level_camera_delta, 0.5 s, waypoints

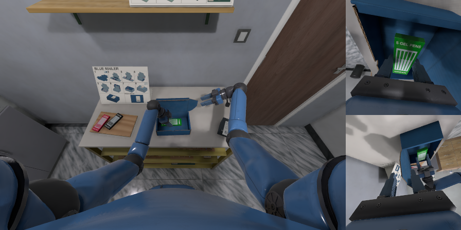R 200 628 551, -81 58 10, -12 1 -99, 39. L -17 750 466, 41 90 10, -3 -10 99, 51. Base. Head 0 55. Camera 1628, 0 82 57, 100 0 0

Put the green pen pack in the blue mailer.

R500500500 L501554504495500499499 B500500500 E500500
